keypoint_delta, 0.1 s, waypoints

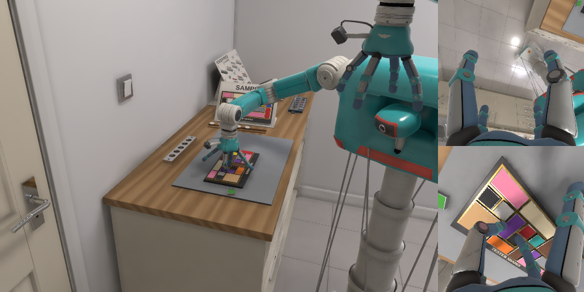R 45 650 1187, 0 100 1, 31 -1 95, 23, tips 0 -18 123, 97 0 108, 0 18 124, -93 0 111. L 298 194 639, 0 100 0, -69 0 73, 126, tips 0 73 123, 73 0 123, 0 -73 123, -73 0 123. Base. Camera 695, 1 43 90, 100 -2 0

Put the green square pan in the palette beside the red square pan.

R501488490498500491502501507t500496500i500500500m500504500r497500497 L500500500 B499500499
